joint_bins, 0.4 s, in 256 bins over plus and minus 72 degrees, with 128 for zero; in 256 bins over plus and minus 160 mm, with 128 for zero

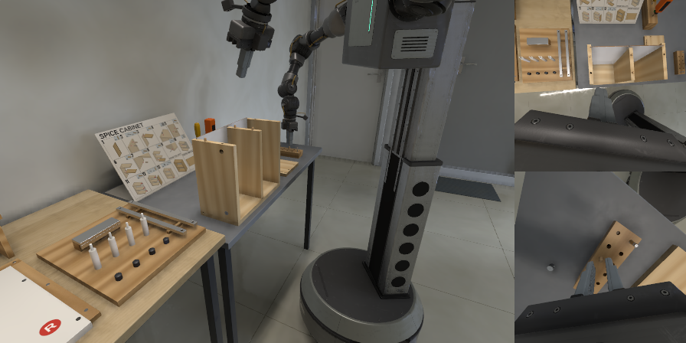R joints 59 63 -122 99 -31 -22 103, 296 -463 811, 0 0 -100, -27 96 0, 20. L joints 113 47 -106 123 -61 1 -58, 516 218 1228, 30 -30 -90, -71 -70 0, 0. Torso joints 920. Base. Camera 484 992 1279, 0 -92 -40, -100 1 -3

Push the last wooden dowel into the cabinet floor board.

123 124 129 122 133 129 126 46 128 128 128 128 128 128 128 0 128 128 128 128
